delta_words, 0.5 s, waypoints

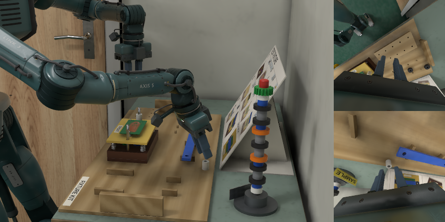R 100 496 1182, 34 93 14, -37 0 93, 28. L -103 401 1532, 0 100 0, 80 0 60, 23. Base. Camera 557, 0 31 95, 100 -1 0

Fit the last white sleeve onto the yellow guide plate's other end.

R right 2 down 29 away 2 tipright 1 L right 0 tipaway 0 B500500500
